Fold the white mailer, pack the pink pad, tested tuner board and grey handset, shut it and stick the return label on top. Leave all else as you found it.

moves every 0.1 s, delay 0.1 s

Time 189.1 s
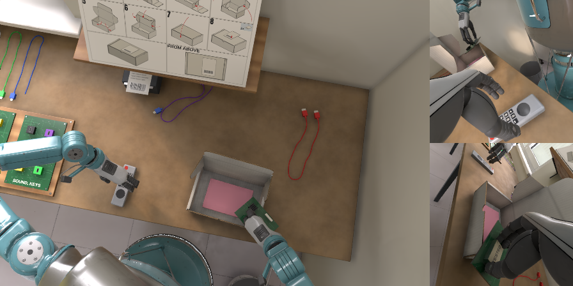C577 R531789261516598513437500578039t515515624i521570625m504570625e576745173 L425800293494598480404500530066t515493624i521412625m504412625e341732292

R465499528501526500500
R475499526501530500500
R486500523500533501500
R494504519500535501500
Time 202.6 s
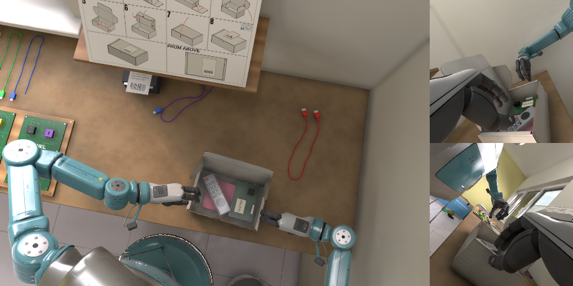C577 R542793265441578522426438526019t515530624i521564625m504564625e570764185 L481783280560579488421556477024t515475625i522436626m504436626e368756304

R499507500 L476498532500504490500t500495500i500507500m500506500
R499508500 L487498534500503495500t500495500i500507500m500506500
R500508500 L500498533500501497500t500495500i500507500m500506500
R500507500 L508498530t500495499i500507499m500506499
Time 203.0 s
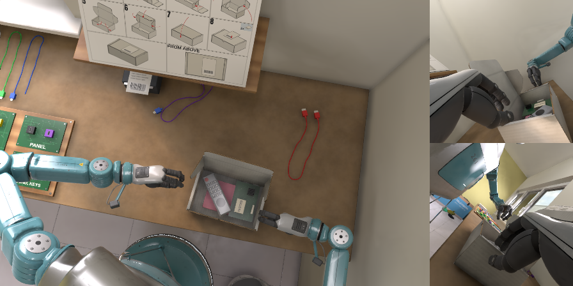C577 R541796265441578522426438526021t515529625i521565625m504564626e569765185 L473782293569571485427566481010t515469625i522444626m504443626e352752296

R500505500 L510499522t500494500m500506499
R500505500 L508499514
R499505500 L509500503500497500500t500496500
L510500493500494500500t500495500
